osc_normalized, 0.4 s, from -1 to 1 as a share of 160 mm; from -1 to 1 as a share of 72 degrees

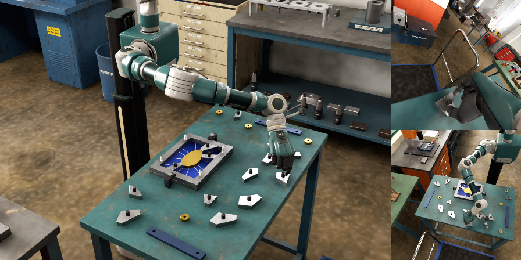R 711 -215 53, 0 0 -100, 64 -77 0, 14, tips 15 26 124, 15 68 126, 6 43 74, -10 40 66, -22 39 59. Base. Camera 1051 -1425 993, -42 74 -53, 88 48 -3

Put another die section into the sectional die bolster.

[-0.008, 0.000, -0.036, 0.002, 0.003, 0.007, 0.85, -0.001, 0.036, 0.001, 0.000, -0.040, 0.002, 0.000, 0.000, 0.000, 0.000, 0.000, 0.000, 0.000, 0.000, 0.000, 0.000, 0.000, 0.000]
